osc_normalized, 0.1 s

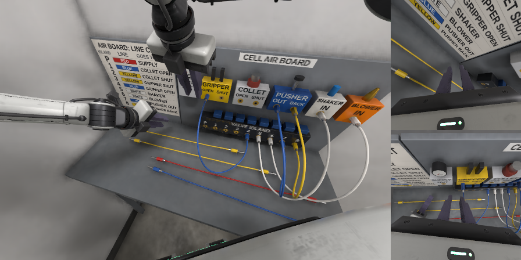R 497 -95 269, 35 -24 -91, -63 -78 -3, 24. L 585 22 88, 53 -50 -68, 12 -75 65, 24. Base. Head -13 47. Camera 147 -18 484, 66 -16 -73, -23 -97 0

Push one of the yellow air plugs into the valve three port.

[-0.002, 0.013, 0.000, 0.022, 0.006, -0.013, 0.62, 0.047, 0.096, 0.004, 0.064, 0.005, 0.089, 0.62, 0.000, 0.000, 0.000, 0.000, 0.000]
